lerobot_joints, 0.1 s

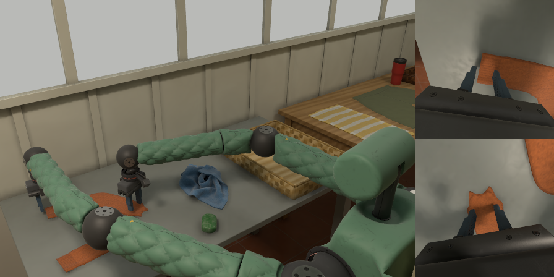R joints 98 -7 -96 60 100 -88 41, 851 301 30, 0 0 -100, -41 91 0, 40. L joints 97 35 -101 35 98 -90 -9, 1043 568 30, 0 0 -100, -15 -99 0, 37. Torso joints 443. Base. Camera -306 798 932, 72 -53 -46, -60 -80 -2
{"right_j1.pos": 97.9, "right_j2.pos": -6.6, "right_j3.pos": -96.1, "right_j4.pos": 59.7, "right_j5.pos": 99.7, "right_j6.pos": -87.5, "right_j7.pos": 41.4, "right_grip.pos": 37, "left_j1.pos": 97.0, "left_j2.pos": 35.0, "left_j3.pos": -100.7, "left_j4.pos": 35.1, "left_j5.pos": 98.3, "left_j6.pos": -90.3, "left_j7.pos": -8.9, "left_grip.pos": 34, "t1.pos": 443.1, "forward.pos": 0.0, "left.pos": 0.0, "turn_left.pos": 0.0}

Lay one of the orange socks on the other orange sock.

{"right_j1.pos": 97.3, "right_j2.pos": -6.5, "right_j3.pos": -97.3, "right_j4.pos": 60.0, "right_j5.pos": 99.8, "right_j6.pos": -86.3, "right_j7.pos": 41.6, "right_grip.pos": 27, "left_j1.pos": 95.9, "left_j2.pos": 35.3, "left_j3.pos": -100.6, "left_j4.pos": 35.6, "left_j5.pos": 98.3, "left_j6.pos": -89.3, "left_j7.pos": -8.7, "left_grip.pos": 25, "t1.pos": 442.1, "forward.pos": 0.0, "left.pos": 0.0, "turn_left.pos": 0.0}
